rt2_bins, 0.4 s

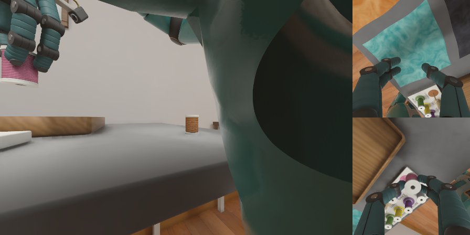R 412 -13 119, 0 -1 -100, -88 -48 1, 23, tips 0 -20 145, 12 21 146, -12 21 146. L 549 456 121, 1 -1 -100, 63 -78 1, 43, tips 0 31 145, 12 -30 146, -12 -30 147. Base. Head -43 0. Camera 150 -61 38, 74 -68 0, -68 -74 0

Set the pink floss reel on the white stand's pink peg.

0 129 160 123 128 128 128 237 128 128 128 128 128 128 128 128 128 128 128 128 128 128 128 167 128 128 128 128 128 128 128 128 128 128 128 128 128 128
